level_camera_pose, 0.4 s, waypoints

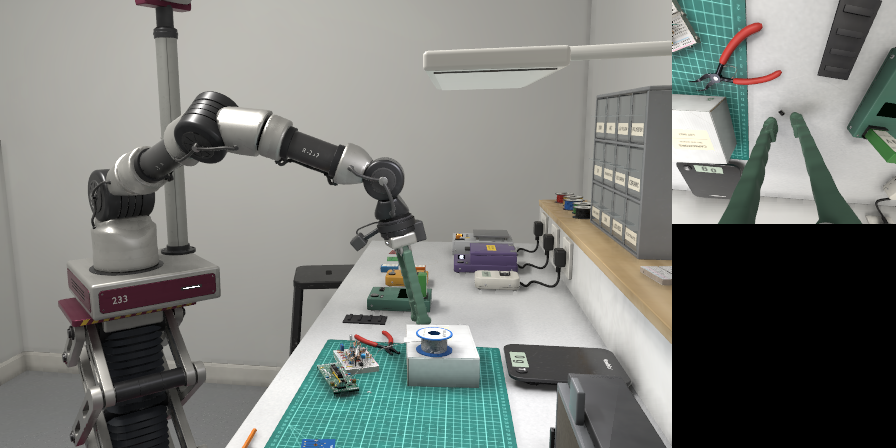R 148 353 1070, 24 97 -2, -15 6 99, 20. Camera 390, 0 17 99, 100 2 0
R537588517524597498485506599020

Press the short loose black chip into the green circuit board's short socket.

R537587518522596514445500583020
